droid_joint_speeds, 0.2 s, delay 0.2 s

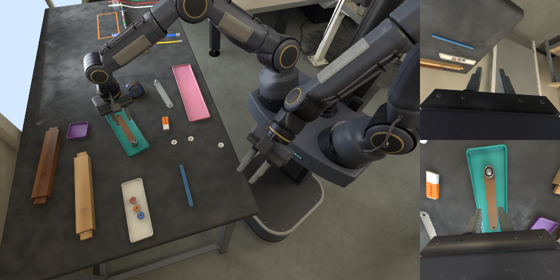R joints 13 49 -13 61 -10 64 77, 578 -419 67, 0 0 -100, 100 -7 0, 32. L joints -78 34 -40 132 87 -24 -51, 413 36 152, 72 3 -69, -4 100 0, 33. Torso joints 535. Base. Camera 663 187 714, -35 -44 -83, -78 62 0

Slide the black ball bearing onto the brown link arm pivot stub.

[-0.11, -0.23, -0.02, 0.15, -0.01, 0.13, 0.05, 0.28, 0.01, 0.01, 0.00, 0.00, -0.01, 0.00, 0.01, 0.30, 0.000, 0.000, 0.000, 0.00]
